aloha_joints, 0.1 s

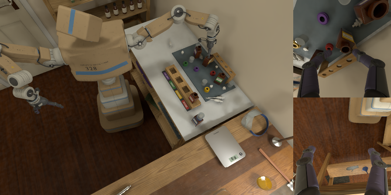R joints -14 140 23 126 -58 37 65, 301 -362 186, 0 0 -100, 0 100 0, 126, tips 0 -74 146, 0 74 147. L joints 27 118 -52 60 -67 30 21, 119 804 150, 13 20 -97, -85 52 -1, 49, tips 0 33 146, 0 -33 147. Torso joints 476. Base. Camera 823 144 1145, -42 10 -90, 25 97 -1
[0.470, 2.057, -0.909, 1.039, -1.172, 0.526, 0.359, 0.39, 0.000, 0.033, 0.146, 0.000, -0.033, 0.147, -0.238, 2.442, 0.409, 2.195, -1.006, 0.649, 1.126, 1.00, 0.000, -0.074, 0.146, 0.000, 0.074, 0.147, 0.476, 0.000, 0.000, 0.000]

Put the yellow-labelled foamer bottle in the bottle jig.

[0.485, 2.028, -0.947, 1.010, -1.144, 0.514, 0.349, 0.39, 0.000, 0.034, 0.146, 0.000, -0.033, 0.147, -0.238, 2.442, 0.408, 2.195, -1.006, 0.648, 1.125, 1.00, 0.000, -0.074, 0.146, 0.000, 0.074, 0.147, 0.476, 0.000, 0.000, 0.000]
